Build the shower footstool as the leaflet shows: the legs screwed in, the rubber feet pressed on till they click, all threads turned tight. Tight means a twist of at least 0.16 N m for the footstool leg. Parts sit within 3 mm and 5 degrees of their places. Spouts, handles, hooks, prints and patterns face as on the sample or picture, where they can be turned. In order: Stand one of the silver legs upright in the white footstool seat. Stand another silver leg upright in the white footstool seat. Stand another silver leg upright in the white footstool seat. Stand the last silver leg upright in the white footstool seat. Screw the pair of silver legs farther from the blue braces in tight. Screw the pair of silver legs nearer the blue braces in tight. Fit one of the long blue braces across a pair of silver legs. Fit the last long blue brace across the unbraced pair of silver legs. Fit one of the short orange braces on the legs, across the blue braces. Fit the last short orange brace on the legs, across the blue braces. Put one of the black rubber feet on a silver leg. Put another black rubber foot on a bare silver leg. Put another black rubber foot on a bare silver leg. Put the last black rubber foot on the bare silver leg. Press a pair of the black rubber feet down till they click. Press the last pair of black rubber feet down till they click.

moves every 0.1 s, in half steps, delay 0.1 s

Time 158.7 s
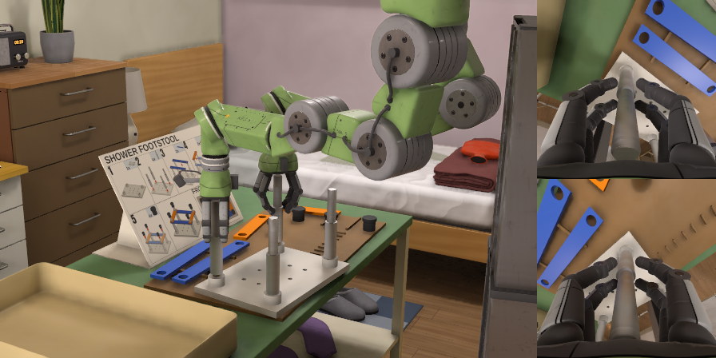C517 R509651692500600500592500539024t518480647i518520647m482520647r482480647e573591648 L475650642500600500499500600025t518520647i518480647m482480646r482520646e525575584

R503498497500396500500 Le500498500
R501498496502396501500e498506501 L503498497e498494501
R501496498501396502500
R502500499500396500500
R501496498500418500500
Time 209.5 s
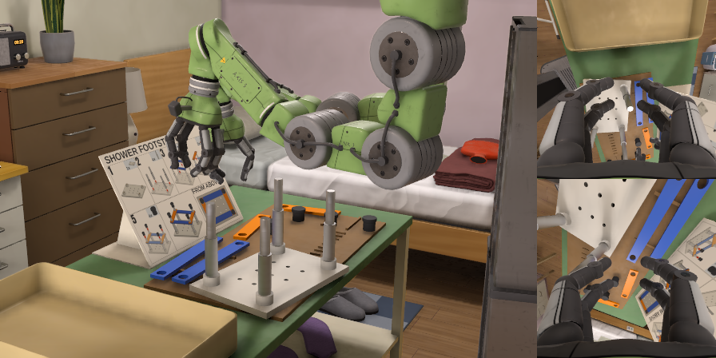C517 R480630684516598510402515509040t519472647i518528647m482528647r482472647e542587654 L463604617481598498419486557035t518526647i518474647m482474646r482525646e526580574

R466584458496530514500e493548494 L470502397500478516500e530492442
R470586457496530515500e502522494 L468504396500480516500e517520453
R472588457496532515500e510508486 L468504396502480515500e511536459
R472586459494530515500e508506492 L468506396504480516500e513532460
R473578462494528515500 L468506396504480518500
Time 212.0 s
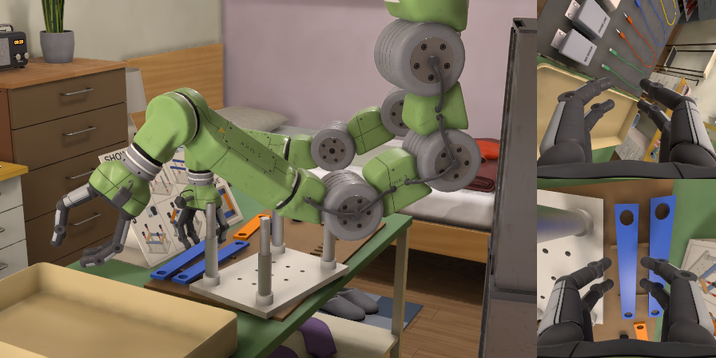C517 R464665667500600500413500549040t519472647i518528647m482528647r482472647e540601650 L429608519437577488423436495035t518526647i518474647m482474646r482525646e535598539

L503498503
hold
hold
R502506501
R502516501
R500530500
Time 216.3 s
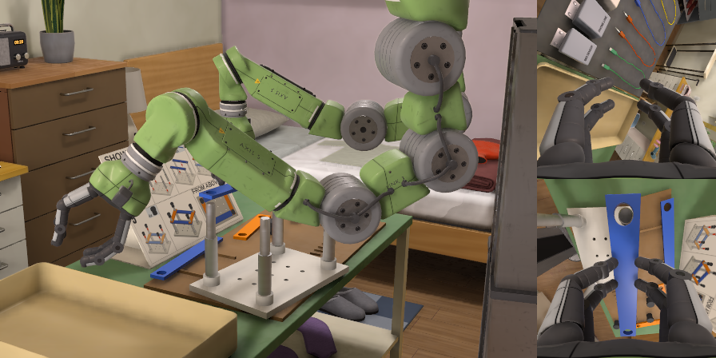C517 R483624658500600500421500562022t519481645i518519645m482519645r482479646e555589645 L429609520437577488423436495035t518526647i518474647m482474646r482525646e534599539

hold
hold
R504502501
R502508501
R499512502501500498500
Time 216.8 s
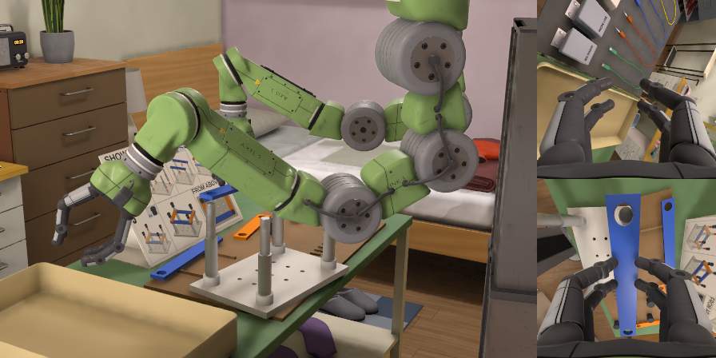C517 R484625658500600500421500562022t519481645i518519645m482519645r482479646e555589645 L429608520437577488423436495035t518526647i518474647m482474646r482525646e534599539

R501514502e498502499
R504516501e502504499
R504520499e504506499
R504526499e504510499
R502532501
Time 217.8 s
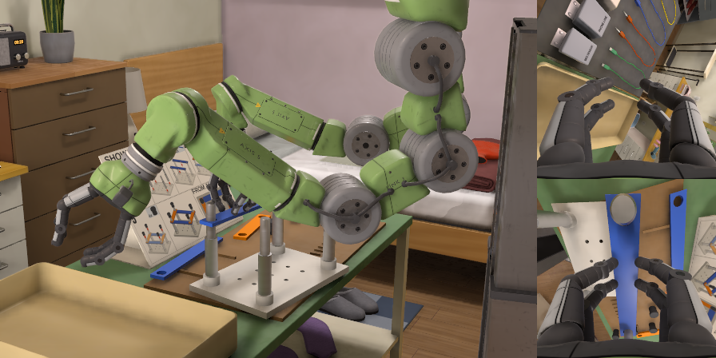C517 R483641658501600500421500562022t519482645i518519645m482519646r482479646e556597645 L429609520437577488423436495035t518526647i518474647m482474646r482525646e534599539

R502534501
R504522499
R504512501
hold
hold
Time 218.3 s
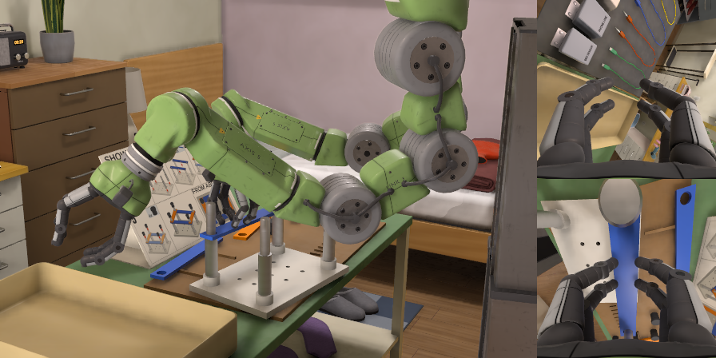C517 R483648658501600500421501562022t519482645i518519645m482519646r482479646e557601644 L429609520437577488423436495035t518526647i518474647m482474646r482525646e534599539

hold
Rt500524488i500462479m500462478r500539478
Rt500512495i500479490m500479490r500523490
Rt500496500i500500499m500500499r500502499
Rt500490502i500509501m500509501r500493501
Rt500489502i500511501m500510501r500492501
Rt500491502i500510502m500510502r500492501
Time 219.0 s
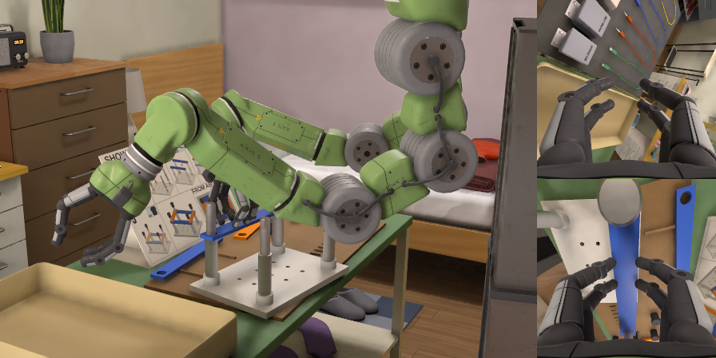C517 R483648658501600500422501562025t519479645i518520645m482520645r482478645e557601645 L429609520437577488423436495035t518526647i518474647m482474646r482525646e534599539

Rt500498501i500504501m500504501r500497501
hold
R502494501t500501500i500499500m500499500
R502484501
R495470503
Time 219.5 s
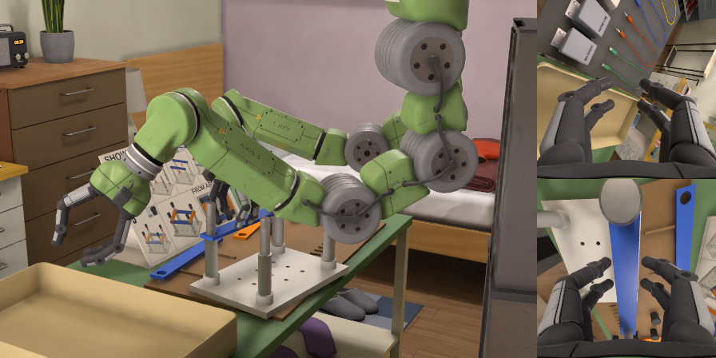C517 R483647658501600500421501562041t519472647i518529647m482529647r482472647e557601645 L429609520437577488423436495035t518526647i518474647m482474646r482525646e534599539

R485460509500498500500
R464462517500492500500
R439478527500488500500
R420498537499486502500
R412514543499484502500e422470527
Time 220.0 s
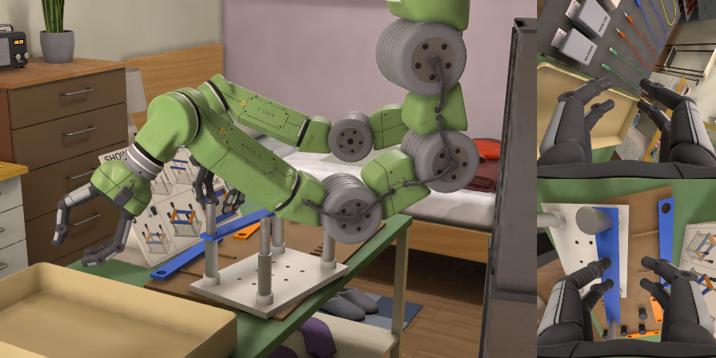C517 R473639662501600500418501557041t519472647i518529647m482528647r482472647e548595647 L429608519437577488423436495035t518526647i518474647m482474646r482525646e534599539

R413526541499482502500
R417530540501484502500
R432526531501486504500
R453518523501490504500
R476512512
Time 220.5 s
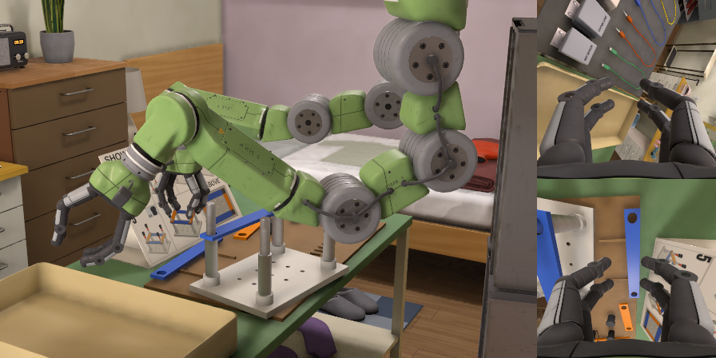C517 R453646671502600500411501546041t519472647i518529647m482528647r482472647e528587653 L429609520437577488423436495035t518526647i518474647m482474646r482525646e534599539

R493504504
hold
R502498501499498502500
hold
R502500501
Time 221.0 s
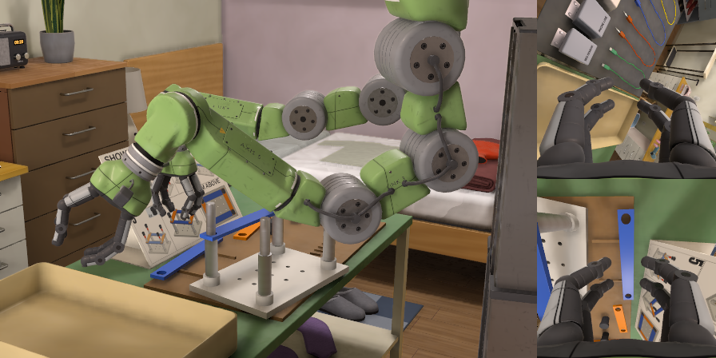C517 R449647673500600500410500543041t519472647i518529647m482528647r482472647e525585655 L429608520437577488423436495035t518526647i518474647m482474646r482525646e534599539

R502504501 L502502501
R504516501e498514501 L502514501e498516499
R504532499e498530499 L502532501e498532499
R504546499e498542499 L502546501e500542500
R502546501e498542501 L502546501e500544500
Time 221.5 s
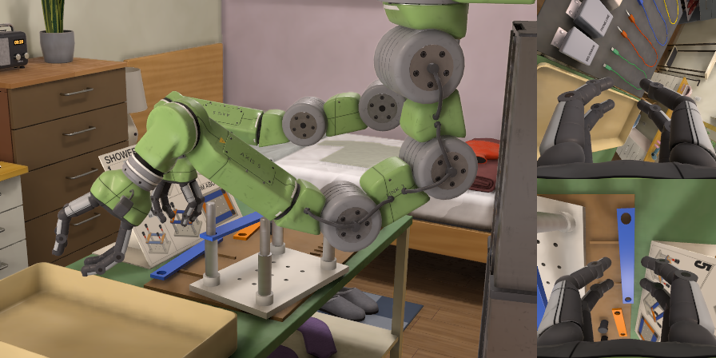C517 R449653673500600500410500543041t519472647i518529647m482528647r482472647e525589655 L429614520437577488423436495035t518526647i518474647m482474646r482525646e535603539

R502546501e498542501 L502544501e500544500
R502542501e498540501 L504542501e498544499
R502538501e498540501 L504540501e498542499
R504532501e498540501 L504534501e494540498
R504520501e498530501 L502520501e492530498
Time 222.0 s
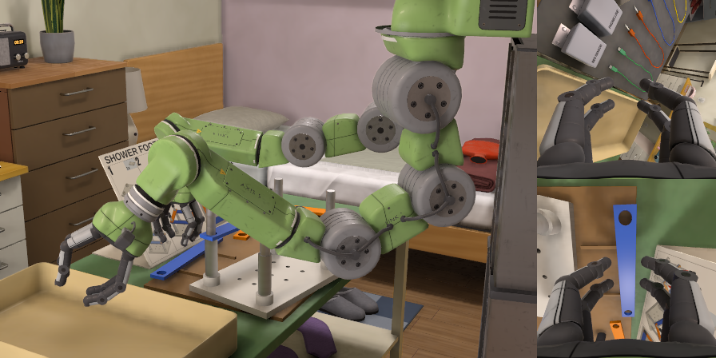C517 R449665673500600500410500543041t519472647i518529647m482528647r482472647e525600655 L429626520437577488423436495035t518526647i518474647m482474646r482525646e535614539

hold
hold
hold
hold
R502500499
R502504499
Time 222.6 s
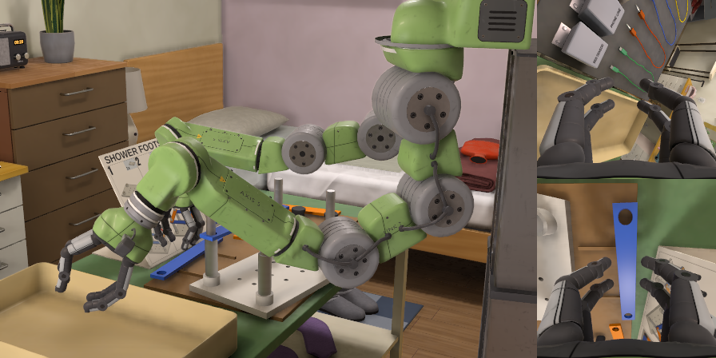C517 R449666673500600500410500543041t519472647i518529647m482528647r482472647e525604655 L429628520437577488423436495035t518526647i518474647m482474646r482525646e534618539

R502512501
R504522501
R504532501
R504538501
R504536501
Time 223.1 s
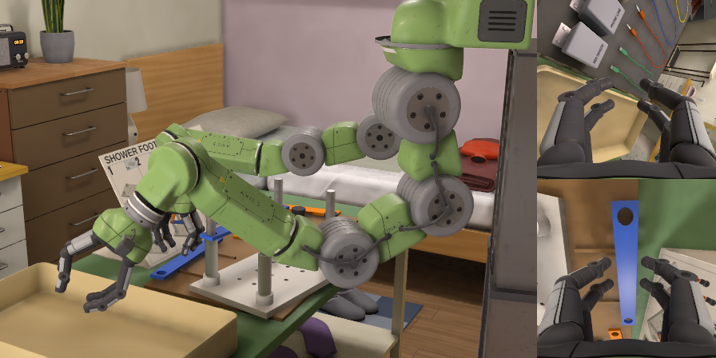C517 R449670673500600500410500543041t519472647i518529647m482528647r482472647e525606655 L429628520437577488423436495035t518526647i518474647m482474646r482525646e534618539

R502528501
R502520501
R502512501
hold
hold
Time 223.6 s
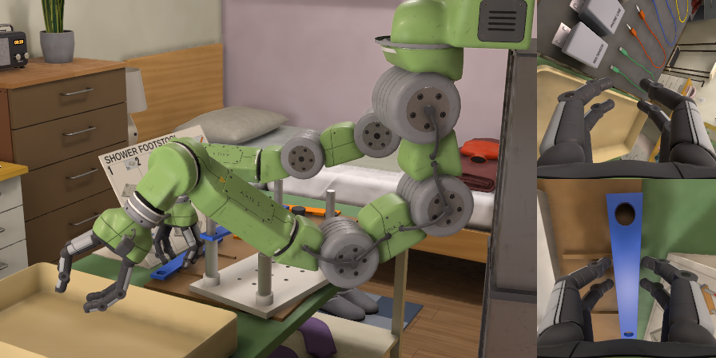C517 R449678673500600500410500543041t519472647i518529647m482528647r482472647e524607655 L429628520437577488423436495035t518526647i518474647m482474646r482525646e534618539

Rt500503500i500498500m500497500r500503500
Rt500505500i500495500m500494500r500506500
Rt500505500i500495500
Rt500502500i500495500m500499500r500502500
Rt500506498i500492498m500491497r500510497
Rt500520492i500473489m500472488r500529488
Rt500531485i500458477m500456476r500544476
Rt500534483i500454473m500452472r500547472
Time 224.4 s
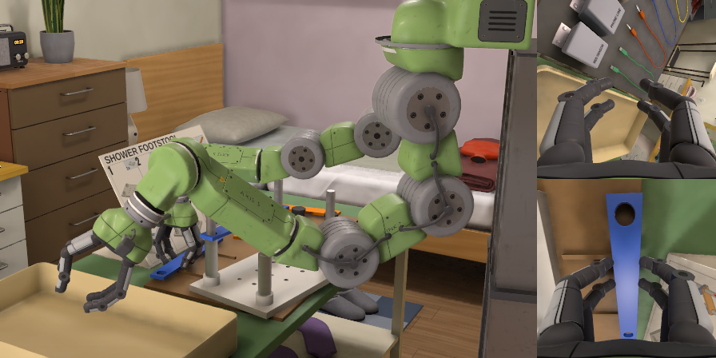C517 R449678673500600500410500543033t519476646i518525647m482525647r482476647e524607655 L429628520437577488423436495035t518526647i518474647m482474646r482525646e534618539

R504496501
R504490501
R502480501
R502466499
R504454499
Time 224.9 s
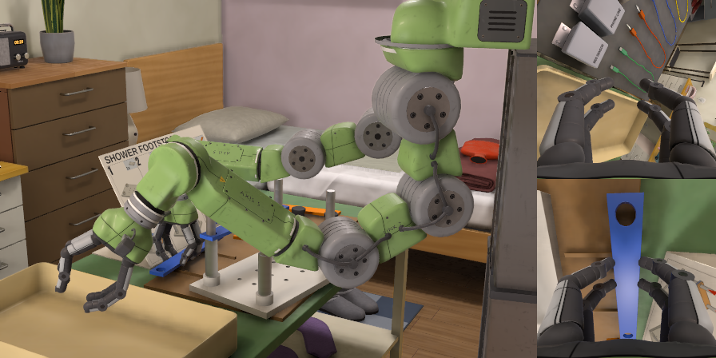C517 R449677673500600500410500543031t519477646i518524646m482524646r482477646e524607655 L429628520437577488423436495035t518526647i518474647m482474646r482525646e534618539

R504456501
R502466501
hold
R502494501
hold
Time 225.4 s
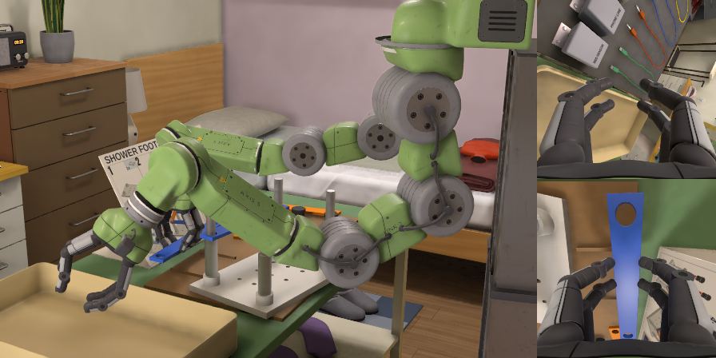C517 R449668673500600500410500543031t519477646i518524646m482524646r482477646e525605655 L429628520437577488423436495035t518526647i518474647m482474646r482525646e534618539

hold
hold
R504490499t500528485i500459475m500457474 L504490499
R504474499t500531484i500464481m500462478r500548469e498474499 L504476499e496478499
R502458501t500532483i500467483m500464480r500549468e496454501 L502458501e498460499
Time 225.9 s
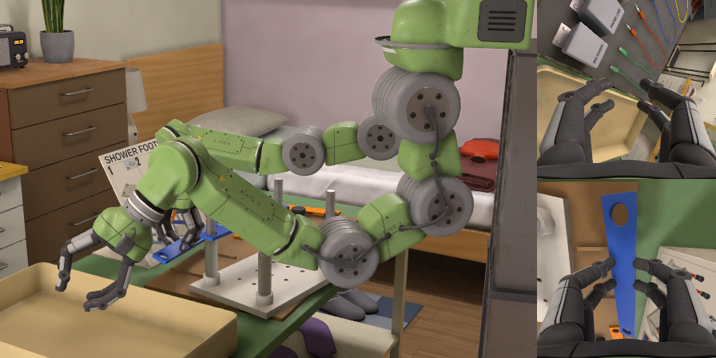C517 R450667673500600500410500543022t519478646i518516642m482517643r482476648e525605655 L429627520437577488423436495035t518526647i518474647m482474646r482525646e534618539

R502446501e496446501 L502446501e496450499
R504446501e496450501 L504446501e494450498
R502448501e496450501 L502448501e496452499
R502450501e496450501 L502452501e496452499
R502454499i500467485m500464481r500549467e498452499 L502454501e498454499
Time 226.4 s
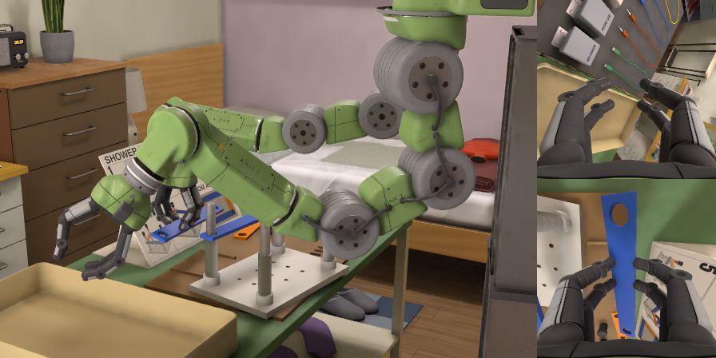C517 R449653673500600500410500543022t519478646i518516642m482517643r482476648e525593655 L429613520437577488423436495035t518526647i518474647m482474646r482525646e534606539

R502464499e498456499 L504462501e502458501
R504478501e498468501 L504478501e502472501
R504492501
hold
hold
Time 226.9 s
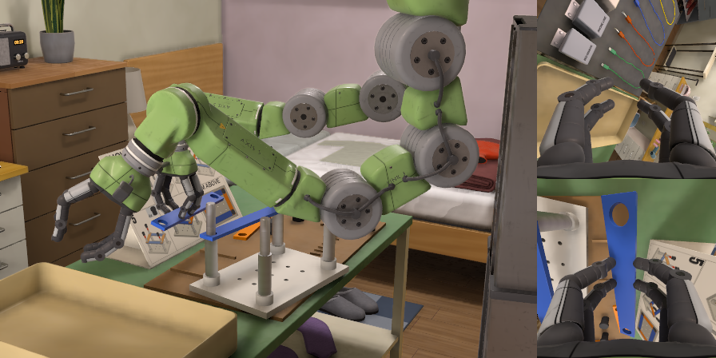C517 R450647673500600500410500543023t519478646i518517643m482517644r482476648e525584655 L429607520437577488423436495035t518526647i518474647m482474646r482525646e535597539

hold
Rr500549466 L502498499
B499497500
B497489500
B495477500
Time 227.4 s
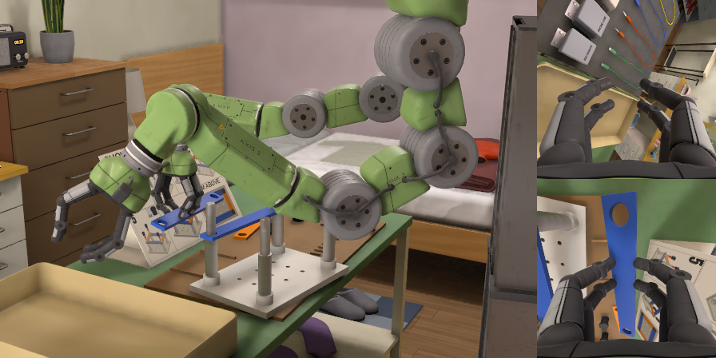C517 R450647674500600500410500543023t519478646i518517643m482518644r482476648e525584655 L429607520437577488423436495035t518526647i518474647m482474646r482525646e535598539

B492466500
B489456500
Rt500533482i500467485m500464481r500549465 B487448500
B486442500
B485439500
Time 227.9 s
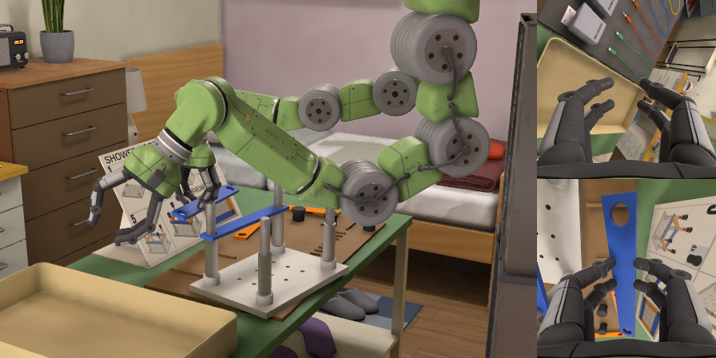C517 R461647694500600500410500543023t519479646i518518643m482518644r482477647e535584672 L440607540437577488423436495035t518526647i518474647m482474646r482525646e544598557

B484439500
Rt500532482i500465483m500462480 B485440500
B486443499
B487448499
B489456500
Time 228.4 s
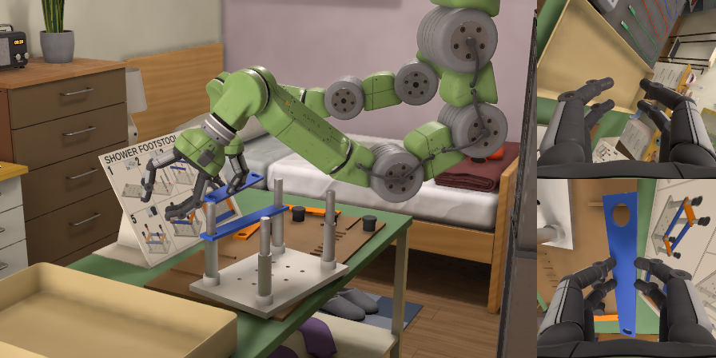C517 R477647723500600500410500543023t519479646i518518644m482519645r482477647e550584701 L456607569437577488423436495035t518526647i518474647m482474646r482525646e560598586

B491465500
B494476500
B496487500
hold
hold
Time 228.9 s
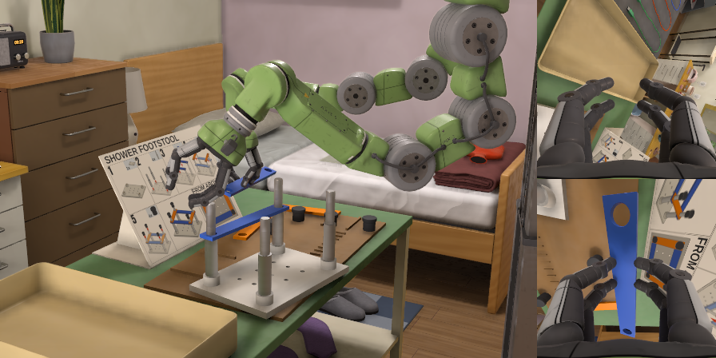C517 R484647736500600500410500543023t519479646i518518644m482519645r482477647e559584716 L464606582437576488423436495035t518526647i518474647m482474646r482525646e568598601

hold
hold
Ri500466484r500549464
hold
hold
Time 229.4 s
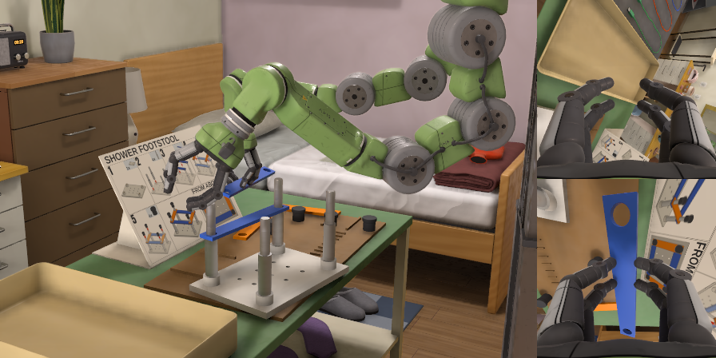C517 R484647735500600500410500543023t519479646i518518644m482519645r482477647e559584716 L463607581437577488423436495035t518526647i518474647m482474646r482525646e569598600

hold
hold
hold
R502492494500494500500
R503484490500488500500
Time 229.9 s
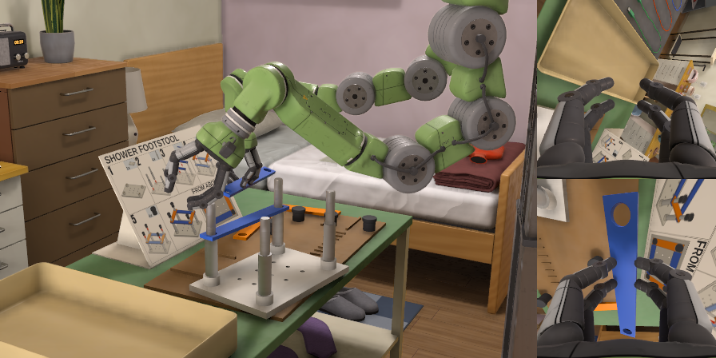C517 R484647735500600500410500543023t519479646i518519644m482519645r482477647e559584716 L463607581437577488423436495035t518526647i518474647m482474646r482525646e569598601

R501474482500478500500
R498466475500470500500
R498460468500464500500
R497458466500462500500
R497460466500460500500
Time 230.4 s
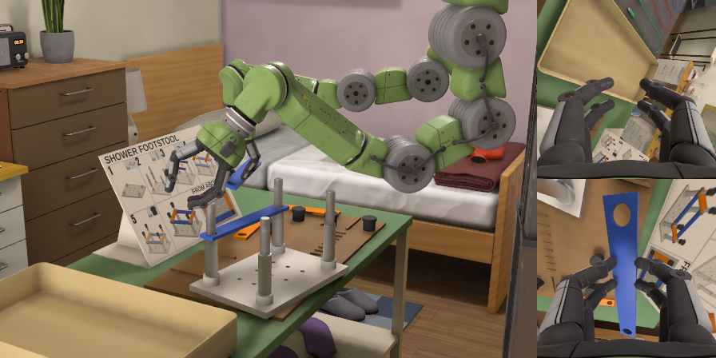C517 R483639729500600500402500519023t519479645i518519644m482519645r482477647e559582714 L463607581437577488423436495035t518526647i518474647m482474646r482525646e569598601

R499462467500462500500
R501462465500462500500
R503464466500462500500
R505468464498462499500
R508470463500462500500i500465484r500549463
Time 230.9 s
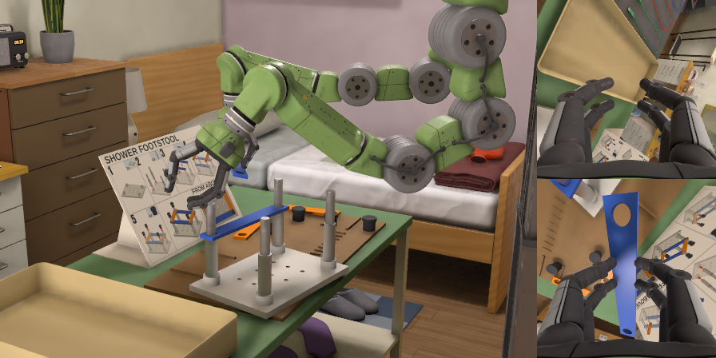C517 R482631720500600500401500486023t519479645i518519644m482519645r482477647e558577710 L463607581437577488423436495035t518526647i518474647m482474646r482525646e569598601

R508472463500462500500
R510476461500462500500
R512478462500462500500
R515480460500462500500
R517484461501462498500
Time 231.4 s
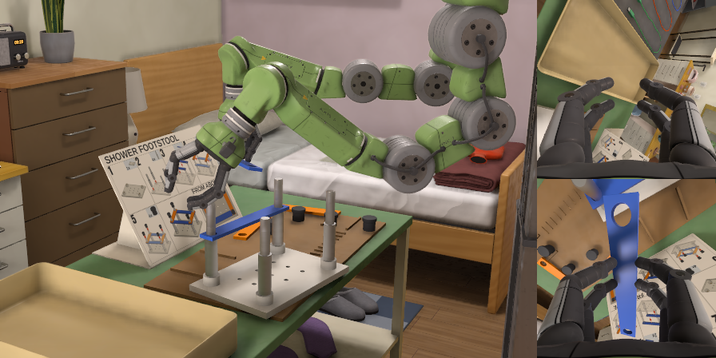C517 R484623709500600500414500449023t519480645i518520645m482520646r482478647e560575705 L463607581437577488423436495035t518526647i518474647m482474646r482525646e569598601

R519486460501462498500e511484482 Le498502499
R520488458498460499500
R522490458498460499500
R524494457500462500500
R526496455500462500500
